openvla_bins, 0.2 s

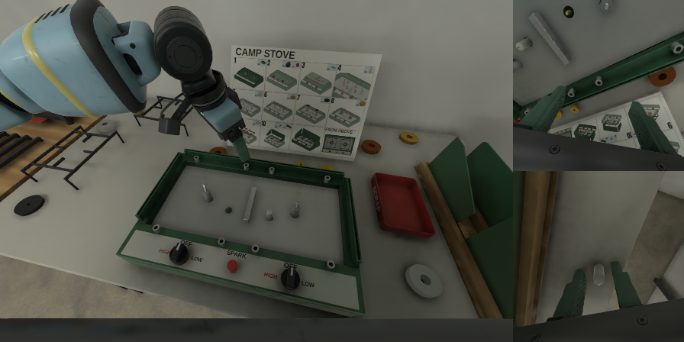R 652 74 509, 0 66 75, 95 -24 21, 33. L -53 -60 433, 22 52 82, -59 -60 54, 82. Base. Head 0 49. Camera 1320, 0 -65 -76

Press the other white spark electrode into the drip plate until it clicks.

128 128 128 128 128 128 76 128 128 128 128 128 128 190 128 128 128 128 128
